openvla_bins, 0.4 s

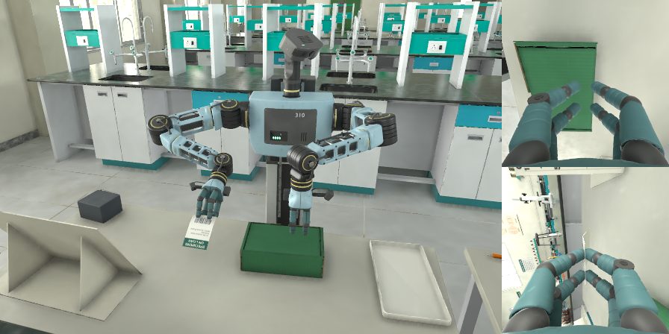R -144 154 1167, -22 72 -65, 10 68 72, 0, tips 18 -6 130, 19 5 130, -19 5 131, -19 -6 131. L 143 179 1108, 1 92 40, -15 40 -91, 13, tips 18 15 131, 19 -14 131, -19 -15 131, -19 15 131. Base. Camera 771, -1 -92 -40

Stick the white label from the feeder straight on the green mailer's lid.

202 125 134 137 121 124 0 128 128 128 128 129 129 128 128 128 128 129 127 128 128 128 128 128 128 32 128 128 128 128 128 128 128 128 128 128 128 128 128 128 128
